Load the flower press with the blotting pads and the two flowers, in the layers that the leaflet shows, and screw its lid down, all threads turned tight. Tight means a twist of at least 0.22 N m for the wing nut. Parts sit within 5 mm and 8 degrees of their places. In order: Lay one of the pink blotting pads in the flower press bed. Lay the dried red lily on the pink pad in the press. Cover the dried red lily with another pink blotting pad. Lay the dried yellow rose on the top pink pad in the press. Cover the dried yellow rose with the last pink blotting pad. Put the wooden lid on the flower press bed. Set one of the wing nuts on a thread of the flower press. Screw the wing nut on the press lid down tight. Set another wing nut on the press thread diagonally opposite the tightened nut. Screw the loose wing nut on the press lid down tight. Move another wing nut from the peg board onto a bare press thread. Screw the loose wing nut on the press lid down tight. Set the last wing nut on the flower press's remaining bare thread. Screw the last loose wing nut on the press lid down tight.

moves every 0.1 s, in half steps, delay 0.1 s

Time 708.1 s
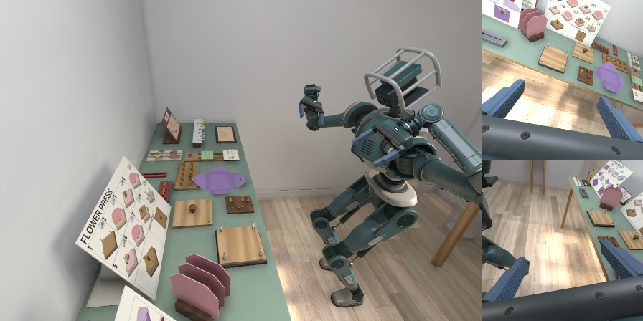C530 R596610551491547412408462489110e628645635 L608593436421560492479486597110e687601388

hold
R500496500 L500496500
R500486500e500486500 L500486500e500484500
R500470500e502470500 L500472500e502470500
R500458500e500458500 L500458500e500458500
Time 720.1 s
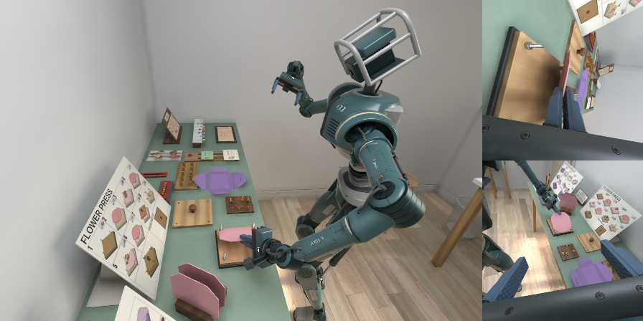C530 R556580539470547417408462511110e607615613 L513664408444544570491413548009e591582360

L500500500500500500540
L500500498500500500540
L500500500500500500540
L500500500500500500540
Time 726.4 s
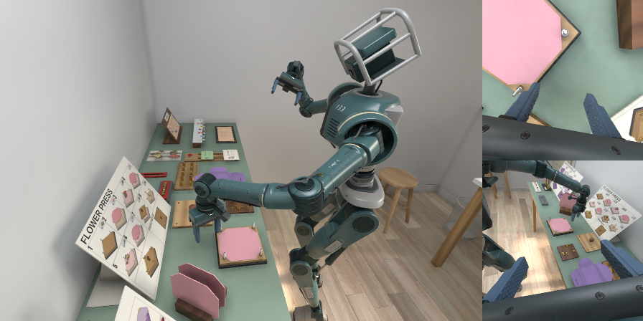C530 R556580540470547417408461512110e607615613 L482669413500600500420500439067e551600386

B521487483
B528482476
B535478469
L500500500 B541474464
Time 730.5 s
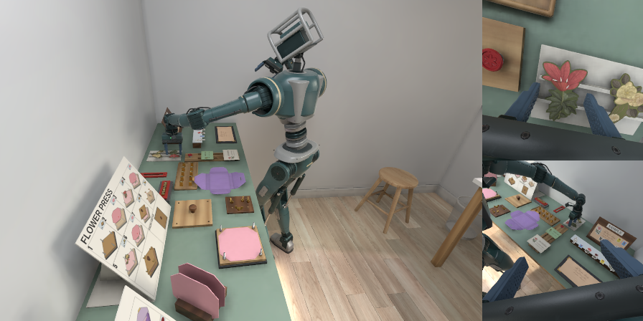C530 R539580656432547443427462556110e619615694 L413684582500600500401500487067e459606527

L500500500500500500482
hold
hold
hold
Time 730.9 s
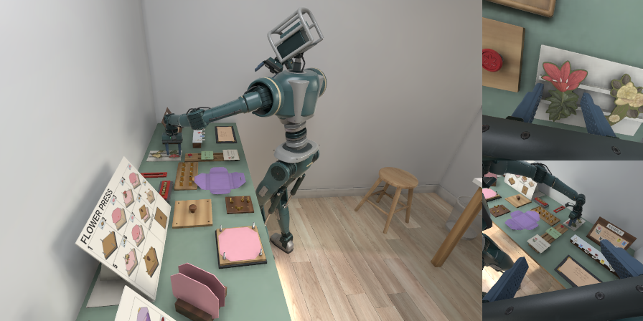C530 R539580656432547443427462556110e619615694 L413684582500600500401500487050e459606527

hold
hold
L500500500500500500503
hold
hold
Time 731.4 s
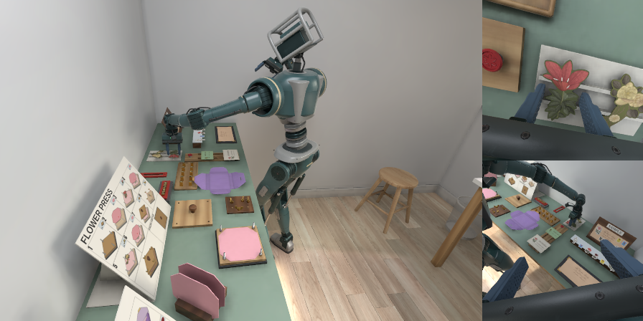C530 R539580656432547443427462556110e619615694 L413684582500600500401500487053e459606527

hold
hold
hold
L500500500500500500496
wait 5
L500474500
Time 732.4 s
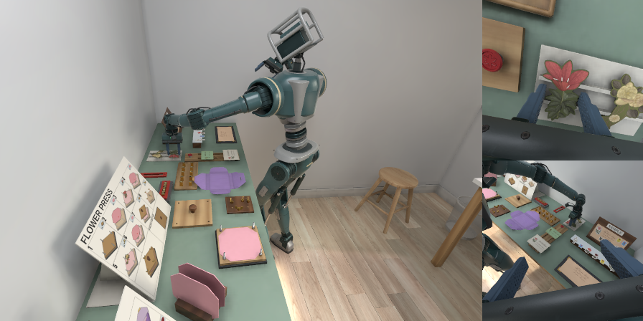C530 R539580656432547443427462556110e619615694 L413684582500600500401500487049e459606527

L500450500500502500500
L508450499500514500500
L516464498500526500500
L520480499500532500500
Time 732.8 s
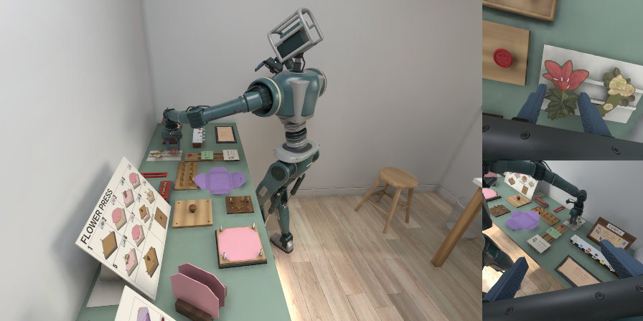C530 R539580656432547443427462556110e619615694 L414675581500600500400500495049e458602522

L522492499500536500500
L523496497500538500500
L523496497500538500500
L525498497500538498500
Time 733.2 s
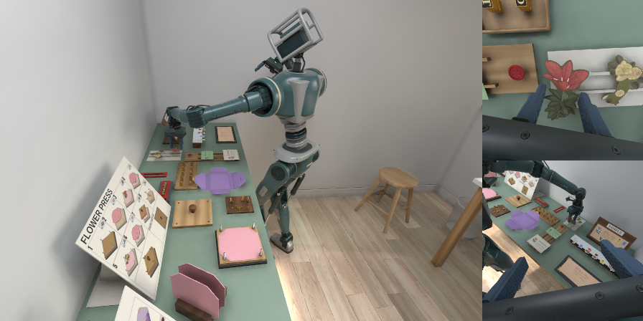C530 R539580656432547443427462556110e619615694 L419673581500600500402499522049e459600518

L525498497500536498500
L523496497500536500500
L523496497500536500500
L523498497498536500500
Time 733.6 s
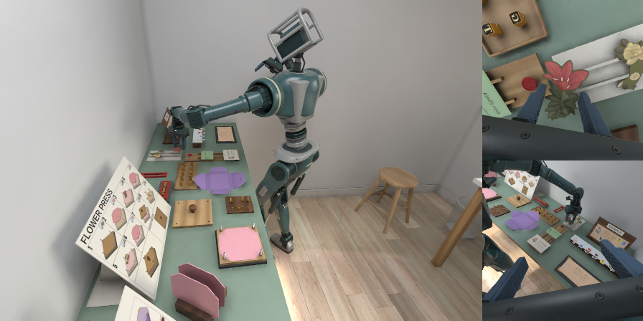C530 R539580656432547443427462556110e619615694 L424672580500600500413500549049e460599515

L523498497498536500500
L525496497500538500500
L525496497500538498500
L523496497500536498500
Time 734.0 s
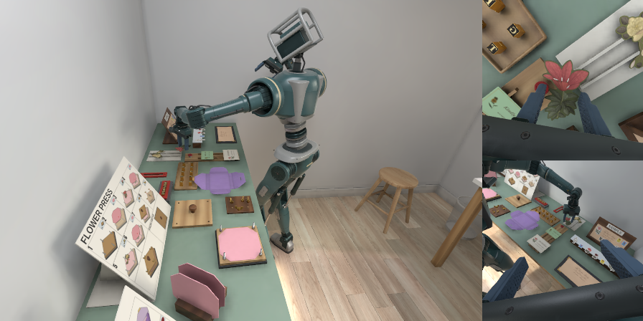C530 R539580656432547443427462556110e619615694 L430671579500600500430500572049e461598512

L523496497500536500500
L523496497500536500500
L523496497500536500500
L523498497500536500500
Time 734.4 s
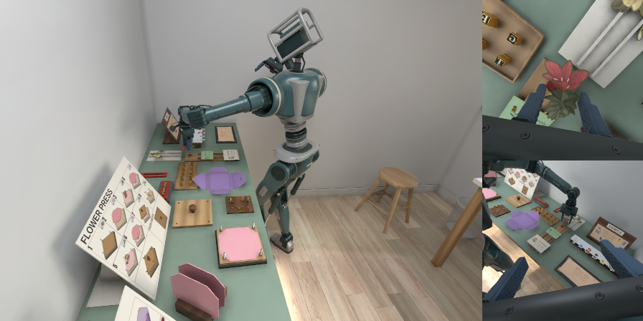C530 R539580656432547443427462556110e619615694 L435670578500600500453500588049e462597510

L523498497500538500500
L523496497500538500500
L523496497500536500500
L524496499498536500500e501490494
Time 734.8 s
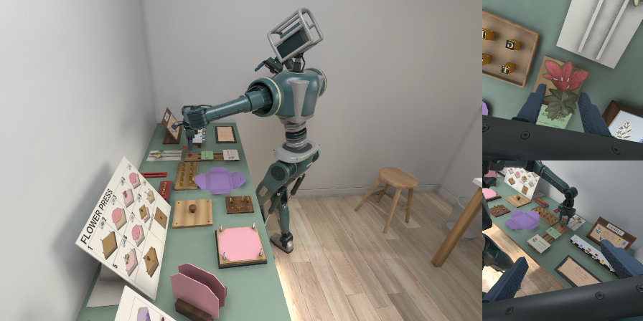C530 R539580656432547443427462556110e619615694 L439670578500600500477500597049e462597508

L524496499498536500500
L520496499500534498500
L519498496500532498500
L516498498500524500500
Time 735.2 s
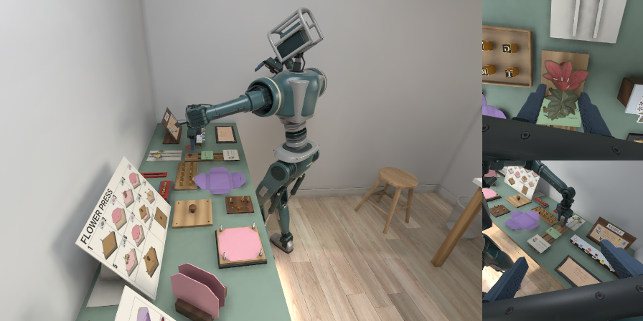C530 R539580656432547443427462556110e620615694 L445669577500600500507500600049e463595506

L512498500500516500500
L506500499500508500500
hold
hold
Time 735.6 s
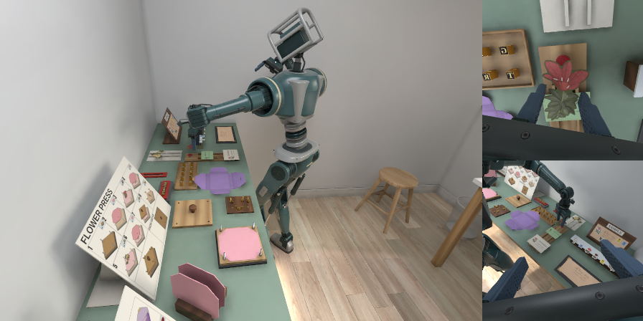C530 R539580656432547443427462556110e620615694 L447669577500600500518500598049e463595505

L498500500500500500500
hold
B499500500
B496502502
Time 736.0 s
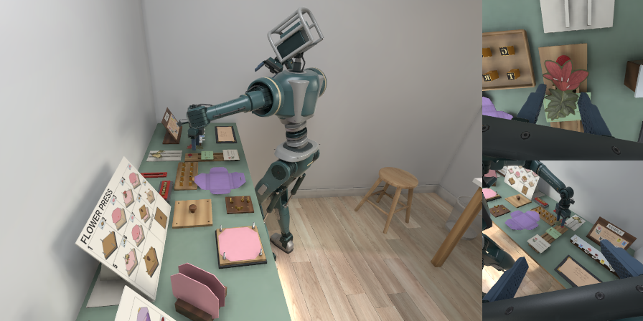C530 R539580656432547443427462556110e620615694 L447669577500600500518500598049e463595505

B490506504
B483510507
B476514511
B469518514
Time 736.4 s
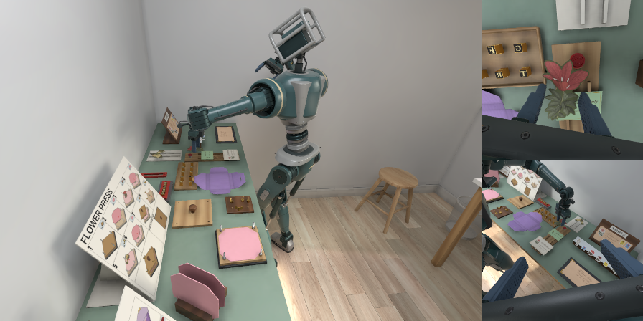C530 R539580647434547442425462554110e619615687 L449669566500600500516500599049e467595495

B463521516
B458524518
B453527521
B449529523
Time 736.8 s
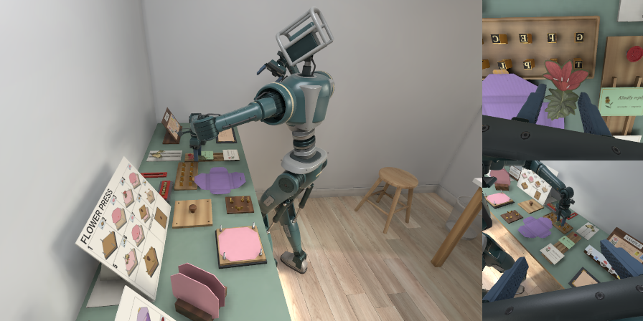C530 R542580625437547438422462550110e620615669 L456669539500600500510500599049e478595469

B445531524
B442532525
B441533525
B440534526
